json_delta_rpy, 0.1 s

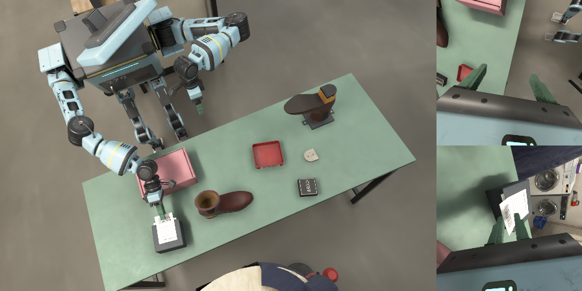R 773 -54 98, 74 -10 -67, 66 -9 74, 22. L 420 255 249, 14 0 -99, -99 1 -14, 92. Base. Camera 1157 187 1376, -42 6 -91, 36 93 -10

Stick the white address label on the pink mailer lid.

{"right": {"position": {"x": -0.6, "y": 0.3, "z": 0.2}, "grip": 0.00}}
